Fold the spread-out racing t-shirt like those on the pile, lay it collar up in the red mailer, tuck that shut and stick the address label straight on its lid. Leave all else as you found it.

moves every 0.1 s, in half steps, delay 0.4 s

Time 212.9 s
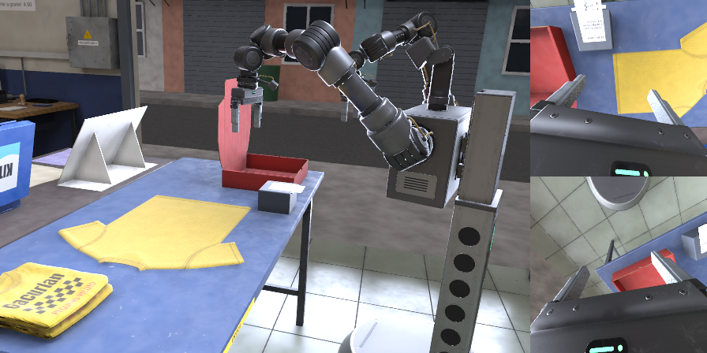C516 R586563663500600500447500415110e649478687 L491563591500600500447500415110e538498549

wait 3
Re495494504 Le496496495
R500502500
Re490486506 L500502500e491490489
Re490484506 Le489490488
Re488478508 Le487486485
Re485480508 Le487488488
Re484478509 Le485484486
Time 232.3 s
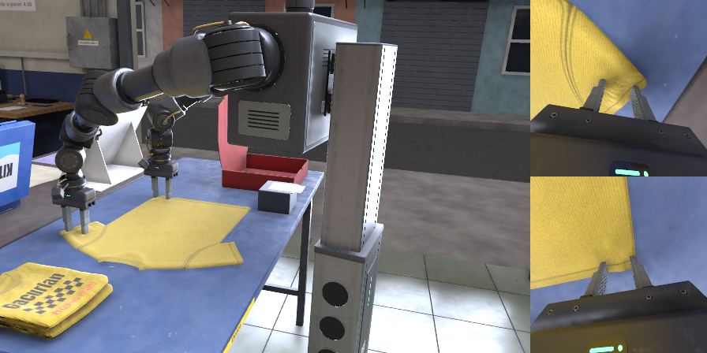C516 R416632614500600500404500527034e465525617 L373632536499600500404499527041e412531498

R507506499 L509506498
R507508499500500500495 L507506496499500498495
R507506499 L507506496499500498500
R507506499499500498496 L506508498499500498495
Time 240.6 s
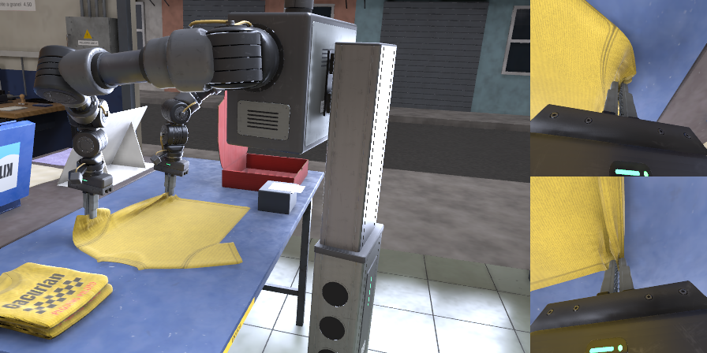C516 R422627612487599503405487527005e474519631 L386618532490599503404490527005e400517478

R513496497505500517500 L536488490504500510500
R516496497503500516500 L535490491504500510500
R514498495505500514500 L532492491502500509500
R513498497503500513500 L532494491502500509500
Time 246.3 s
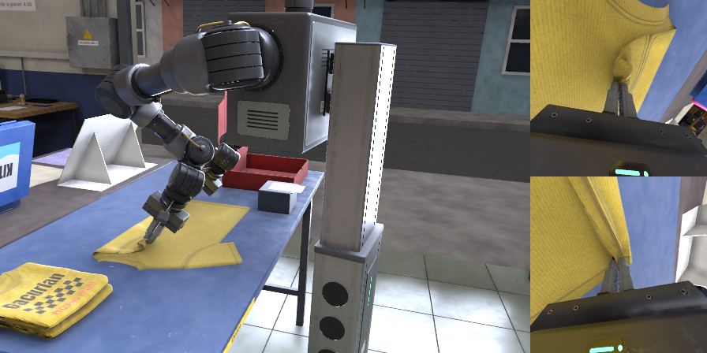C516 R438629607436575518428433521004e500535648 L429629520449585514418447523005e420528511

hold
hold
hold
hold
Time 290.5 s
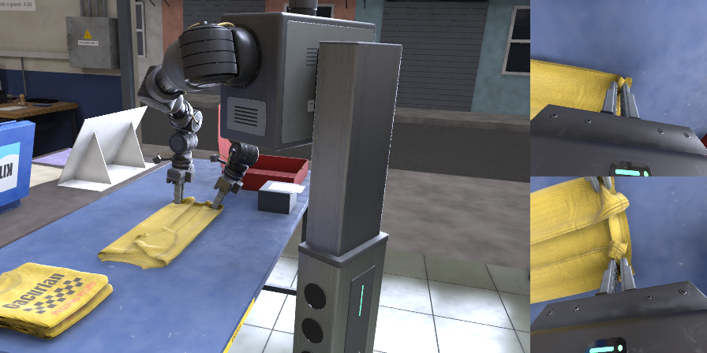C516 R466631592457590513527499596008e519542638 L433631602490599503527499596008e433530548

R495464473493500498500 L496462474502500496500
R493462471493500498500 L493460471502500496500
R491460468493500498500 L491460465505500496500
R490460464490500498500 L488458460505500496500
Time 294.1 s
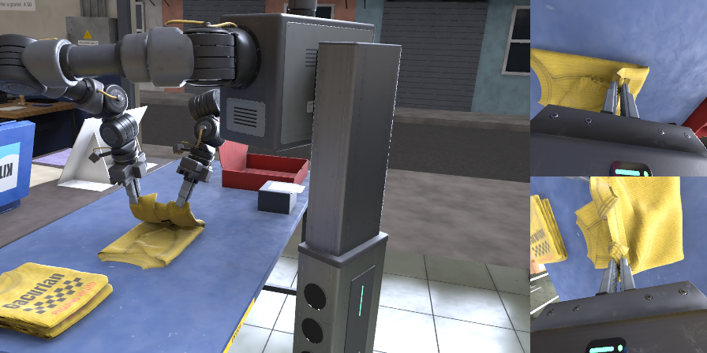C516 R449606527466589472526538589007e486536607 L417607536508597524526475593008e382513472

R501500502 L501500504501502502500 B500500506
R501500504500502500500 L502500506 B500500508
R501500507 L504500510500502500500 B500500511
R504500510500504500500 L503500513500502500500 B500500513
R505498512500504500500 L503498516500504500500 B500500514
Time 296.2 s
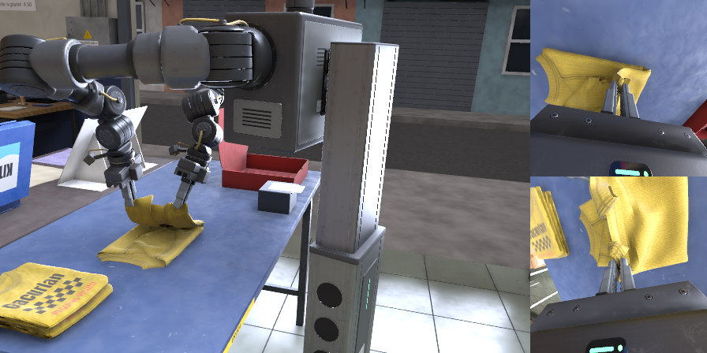C516 R448606523467589470522538590007e469535606 L415607531506597524522475594008e392513462

R508498527500510500500 L510500539502510499500 B500500521
R508500527500510500500 L510500536500508500500 B500500520
R507500526500508500500 L509500535500508500500 B500500518
R507500526500508500500 L509498535500508500500 B500500516
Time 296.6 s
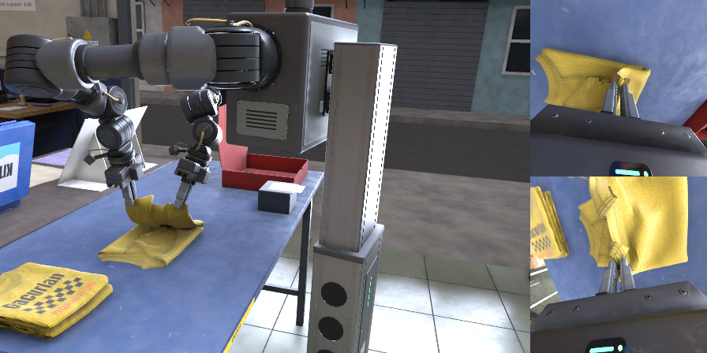C516 R448607524467589470522538590007e463535605 L415607531506597524523475594008e396513461

R506500524500508500500 L511498533500508500500 B500500515
R507500520500506500500 L508500530501508502500 B500500514
R506500519500506500500 L507500526501506502500 B500500512
R505500517500506500500 L507500523500506500500 B500500510
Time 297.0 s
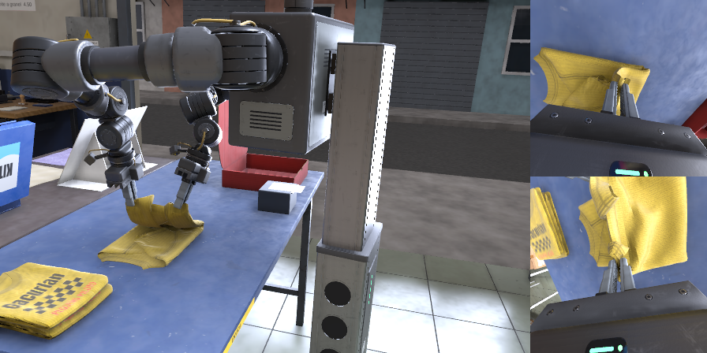C516 R449606524467589470522538590007e459535605 L415607532507597525523475594008e399514461

R505500514500506500500 L506498522500506500500 B500500508
R503500513e500490503 L506500519500504500500 B500500506
R502498511500504500500e498488504 L503500516500502500500 B500500504
R502498509 L503500513500502500500
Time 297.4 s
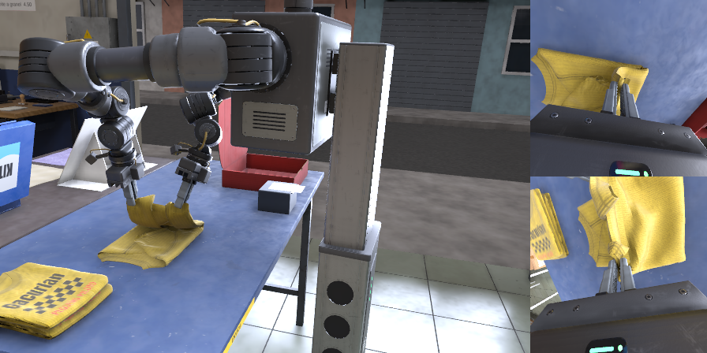C516 R449607525467589470523538589007e456535605 L416607533506597525524474594008e402514461

R504500507500502500500 L502498509500502500500
R504502505500502500500 L502500506500502500500
R503500503 L501500504
hold
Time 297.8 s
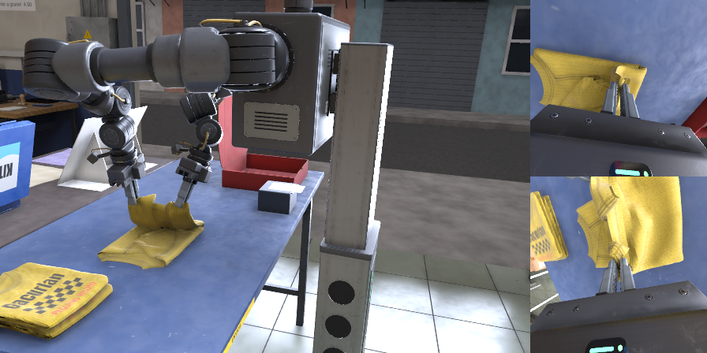C516 R449606526466589471524538589007e454533604 L416607535507597524525475593008e403514463

hold
hold
R498500491503500500500 L498500491502500499500
R495502483504500499500 L497502481504500499500
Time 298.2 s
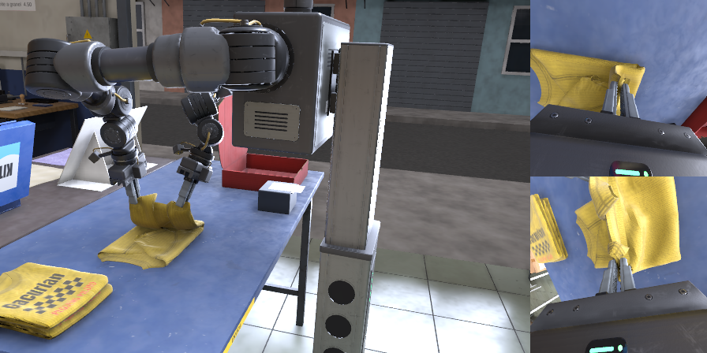C516 R450607527466589471525538589007e454533605 L416607536507597524526475593008e403514464

R495504473506500498500e475474447 L493506471507500499500
R494506468509500498500e470464433 L492508464507500499500
R490508464511500498500e471470424 L491510460509500498500
R491512463511500498500e478482423 L491512460509500498500
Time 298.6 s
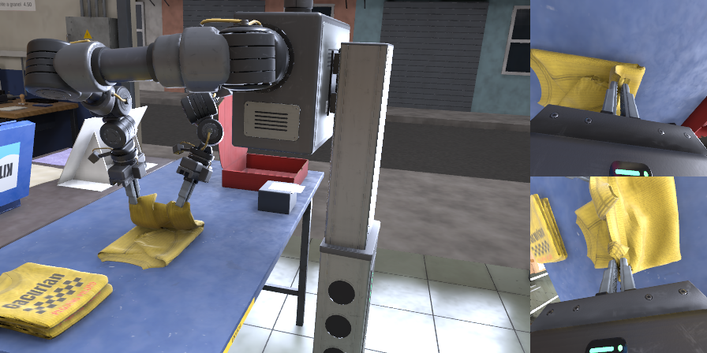C516 R449607526466590472525537589007e453533604 L416607535508597525526474593008e403514464

R490512461511500498500e481478421 L491514460509500498500
R491514460511500498500e481470418 L491516460510500496500
R490516458510500496500e489478421 L490518458510500496500
R490520458512500495500e496496429 L490522455510500496500
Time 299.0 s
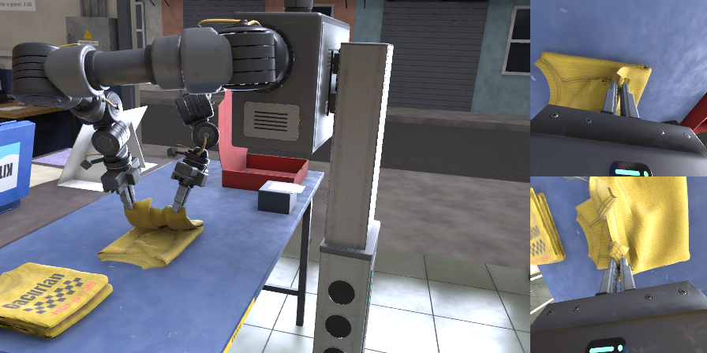C516 R448608520467592478526531591007e448528592 L415609528508595530526469591008e402516454

R488524460512500495500 L490524458511500498500
R490526461512500495500 L491528463511500498500
R492528464510500496500 L492528467510500496500
R492530467507500496500e510528454 L492530470510500496500
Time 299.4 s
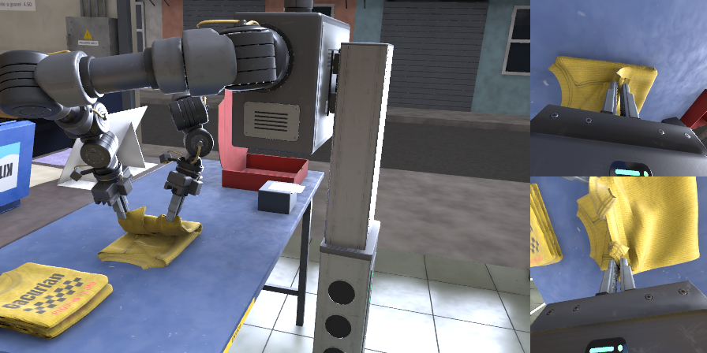C516 R446611511469594485527524593007e445523576 L413613520510593536525462589008e403520441

R493530471506498498500e512534465 L494530476509500498500
R494530478506500498500e510526469 L496530480507500499500
R495528483504500499500e509518471 L495524486506500498500
R497524487503500500500e508518479 L498522489506500498500
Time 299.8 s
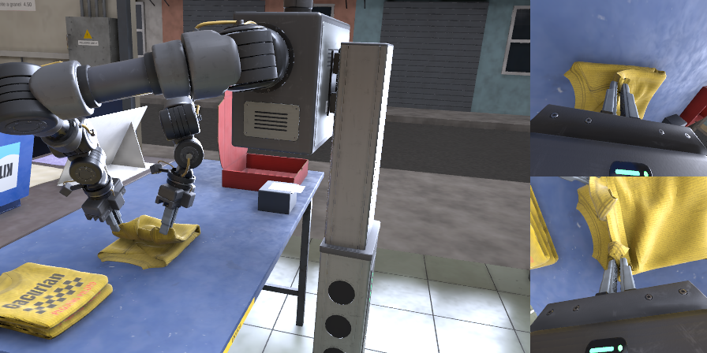C516 R444617504472596493527515595007e445526563 L411618512512589543524455586008e405524430

R499514493e505510488 L499512493
Re502502496
R500500500500500500500 L500500500
hold
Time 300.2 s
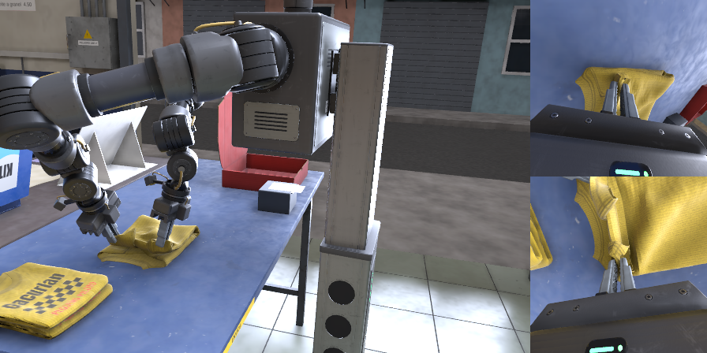C516 R442623499474596496527511596007e448531556 L410624508514587547524451584008e407529424

hold
hold
hold
hold
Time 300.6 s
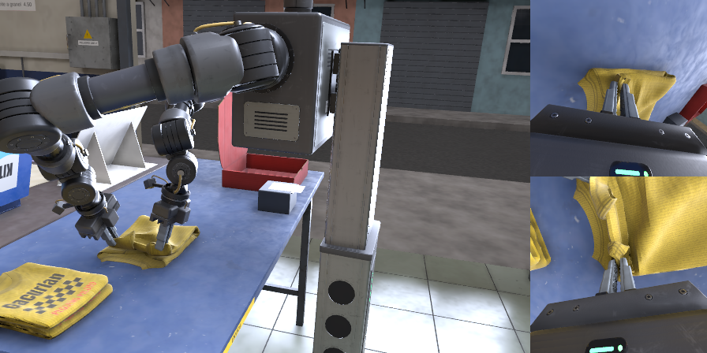C516 R442624499474596497527511596007e448532555 L410625508514587548524450583008e408530423

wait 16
R502502499500500500509 L501500502496500501508
R502502499500500500519 L501502502491500502518
R502502499499500498500 L500502500483500505500
R500502497497500500500 L499504498475500508500
R498504494494500502500 L498502494471500509500
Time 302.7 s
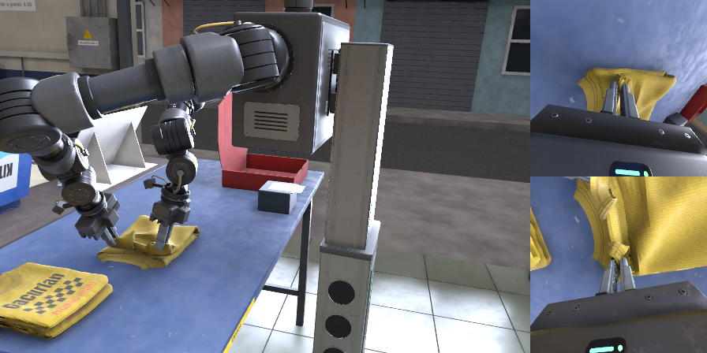C516 R442624498474596497527511596007e448532555 L410625508514587548524450583008e408530423

R498504491492500507500 L499504490468500509500
R497504487491502508500e504516510 L497504487465500509500
R495504483491502508500e506524510 L495504483465500509500
R494506478489500509500e508528512 L494504478468500509500
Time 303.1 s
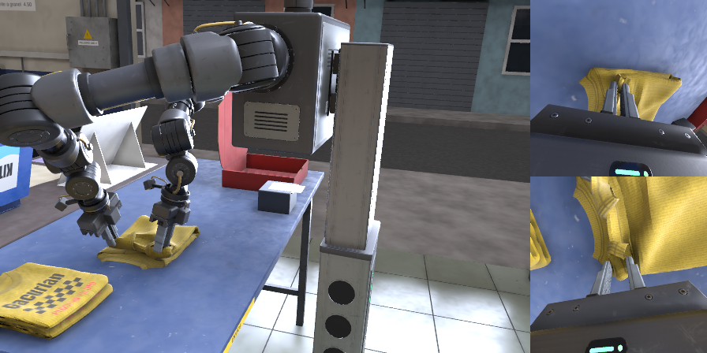C516 R442625498474597496527511596026e448533555 L410626507511592539525460588008e406528429

R494506476489500509500e509530511 L493504474471500509500
R493504471487500509500e511530512 L492502473473500508500
R493502471487502509500e509528513 L492502473475500508500
R493500471487502506500e509526511 L495500473477500507500
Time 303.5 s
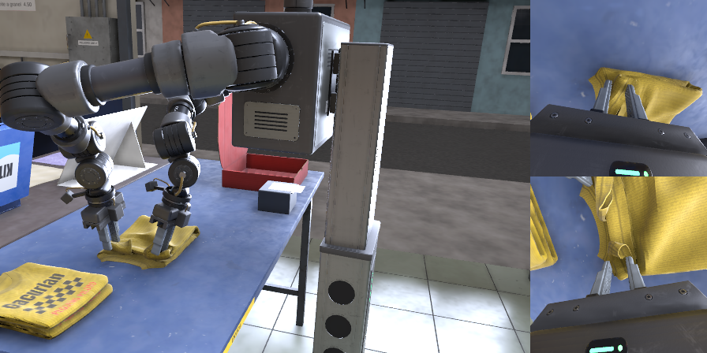C516 R442626495470595491527518595026e449536557 L409627505505598517527483595026e404524442

R492496473490500504500e508522509 L495498473478500506500
R493492474490500504500e507518508 L493492474486500505500
R494484478490500504500e506516510 L494484478
R498472486491500502500e505512514 L497470484500500500500
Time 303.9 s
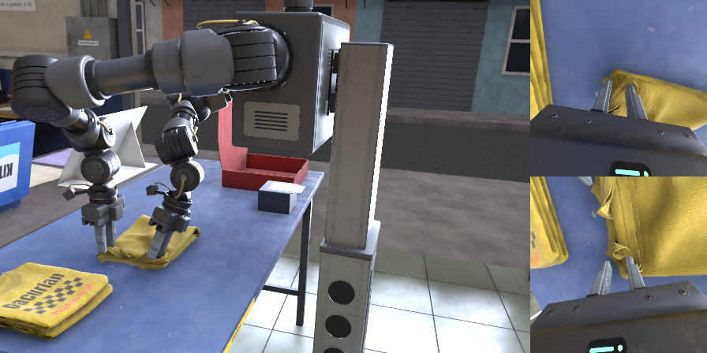C516 R440627490464592483526528593026e451541559 L407627500499600498527502596026e403522452

R499458496494500502510e499500514 L500458494506500498510
R504448510 L504450510507500496500
R507446526500500500520 L507446526510500496520
R511452546 L513450548510500496500
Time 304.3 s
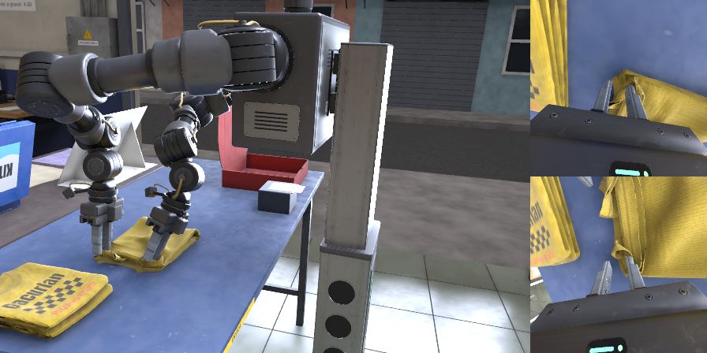C516 R439626485462590477526534590026e452545560 L406626495496599488527513595026e403520455

R515462559504500499500e482460534 L516460558509500498500e500474527
R511476543e486466520 L510476545e501482528
Re492480507 L504492520502500499500e498492513
hold
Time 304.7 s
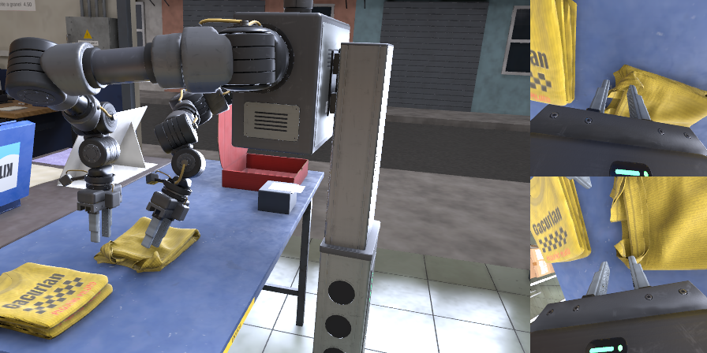C516 R440615486461588474525537589042e451543564 L407616496497600492527508596040e402514451

hold
hold
hold
hold
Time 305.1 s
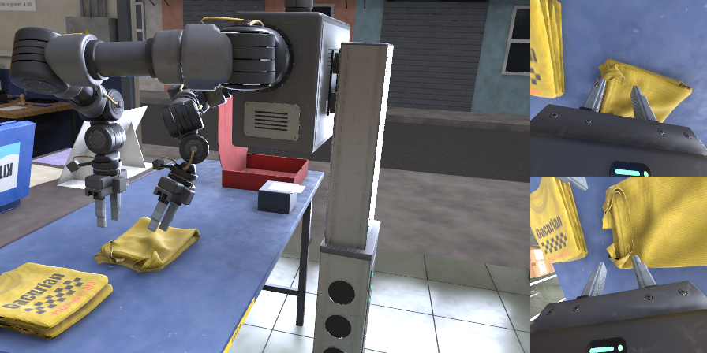C516 R442610495461589475525536590046e449538568 L409611504499600496527504596046e402510455

R503500503 L501500504
L501500502
hold
hold
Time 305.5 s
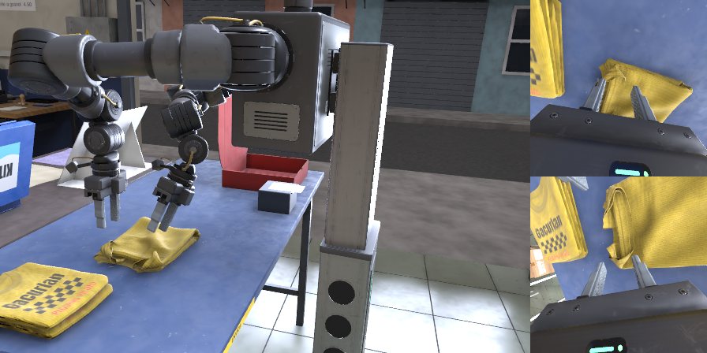C516 R441610494461589476525535590046e449537568 L409611504499600496527504596046e402510455

hold
R505500514503500500494e494484500 L506500513500500500494
R509500529507500499500e487462498 L513500526503500500500
R514500543510500499500e485450495 L517500541
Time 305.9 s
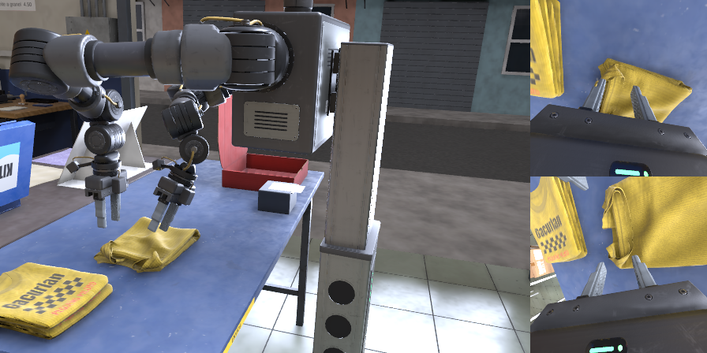C516 R442610494461589476525535590046e449537568 L409611504499600496527504596046e402510455

R518500551513500499500e485446492 L521500548
R520502559514502498500e485440489 L523500557502500499500
R520502565517502498500e488448489 L526500563504500499500
R520504565519502497500e491458489 L526502565
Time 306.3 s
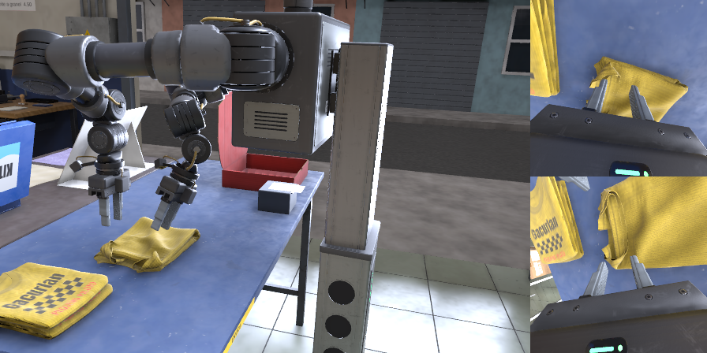C516 R443610498461590479526533591040e447534568 L410611507499600497527503596040e402511457

R520504565519500497500e494454484 L524504567503500500500
R520508565520500496500e495464486 L521508567
R520512562519500494500e499486496 L521512564
R516518555519500494500e500504500 L520518559
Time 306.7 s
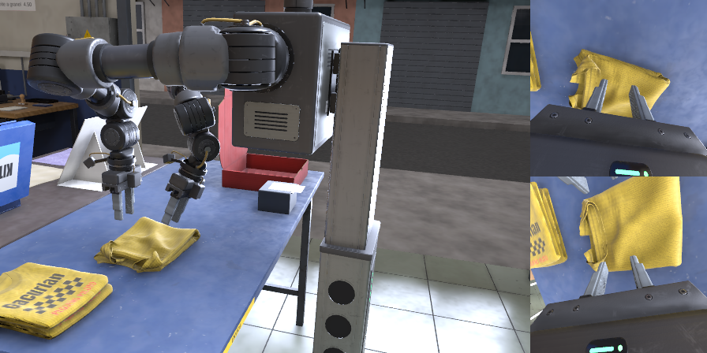C516 R447611510462592488527523594040e445523567 L415611519500600499527501596040e404512467

R514522549517500495500e500510500 L516520555
R512520540513500497500e503510497 L513520548
R509516532510500496500 L510518536
R506510519 L506510522
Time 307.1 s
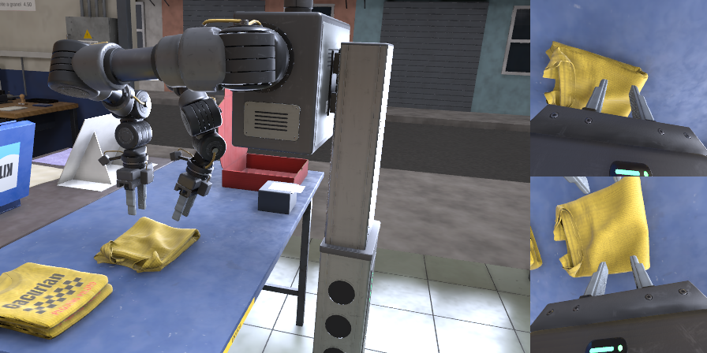C516 R451613523465594500527510596040e444517565 L419613532500600500527500596040e407515479

hold
R500500500
hold
hold
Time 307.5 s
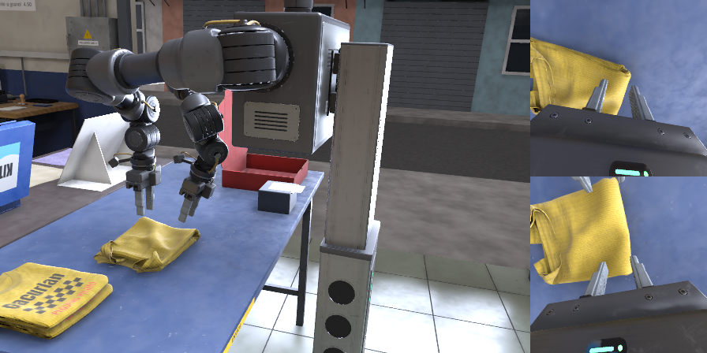C516 R453616531467594508527501596040e444519565 L422617541500600500527500596040e412518489

hold
L500500500
R499500498 L500500497
hold
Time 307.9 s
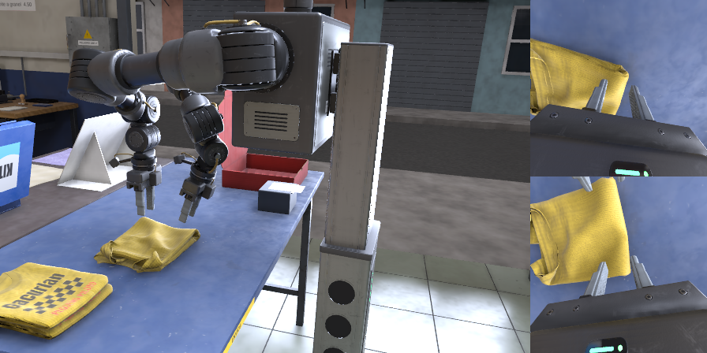C516 R453617531467594509527501596040e444519565 L422617542500600500527500596040e412519490

hold
hold
hold
R501506502498500501504 L501506502497500500504
R501514502496500501500 L503514503496500501500
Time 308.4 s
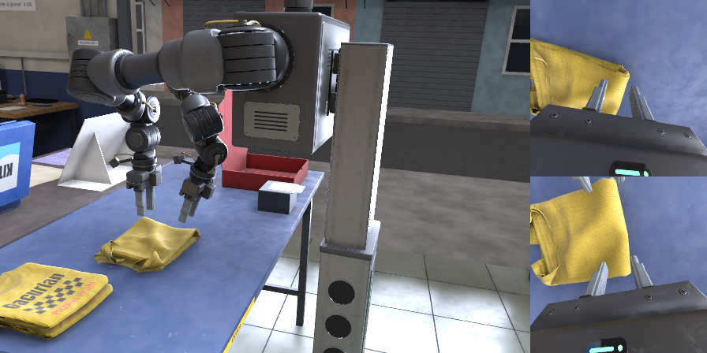C516 R452617531467594509527501596040e444519565 L422617541500600500527500596040e412519489

R503524503491500502500 L504524505491500502500
R501530504490500504500 L502530506489500502500
R503534503490500504500 L504534505489500502500
R501534502491500502500 L501534502490500504500
R500530500493500501500 L500532497
